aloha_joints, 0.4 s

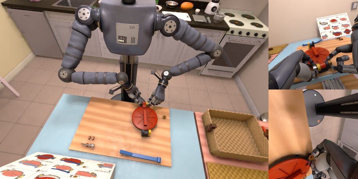R joints 46 21 -92 115 43 -61 -116, 326 99 43, 52 67 -53, -69 -4 -73, 7, tips 14 30 124, 16 61 125, 7 44 67, -10 40 59, -21 40 54. L joints 15 71 -84 130 -51 -45 134, 325 173 46, 27 -48 -83, -96 -5 -28, 5, tips 16 -32 124, 15 -61 125, 6 -44 72, -10 -40 64, -21 -39 58. Torso joints 815. Camera 811 55 770, -64 1 -77, -5 100 5
[0.263, 1.241, -1.470, 2.276, -0.891, -0.792, 2.345, 0.06, 0.016, -0.032, 0.124, 0.015, -0.061, 0.125, 0.006, -0.044, 0.072, -0.010, -0.040, 0.064, -0.021, -0.039, 0.058, 0.802, 0.372, -1.606, 2.009, 0.743, -1.059, -2.016, 0.07, 0.014, 0.030, 0.124, 0.016, 0.061, 0.125, 0.007, 0.044, 0.067, -0.010, 0.040, 0.059, -0.021, 0.040, 0.054, 0.815]

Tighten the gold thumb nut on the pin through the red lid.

[0.093, 1.071, -1.494, 1.986, -1.666, -1.140, 2.613, 0.00, 0.016, -0.048, 0.119, 0.018, -0.046, 0.120, 0.006, -0.044, 0.068, -0.010, -0.040, 0.060, -0.021, -0.039, 0.054, 0.694, 0.249, -1.216, 1.598, 1.510, -1.391, -2.359, 0.00, 0.017, 0.043, 0.120, 0.018, 0.047, 0.121, 0.007, 0.044, 0.064, -0.011, 0.042, 0.056, -0.021, 0.041, 0.053, 0.815]
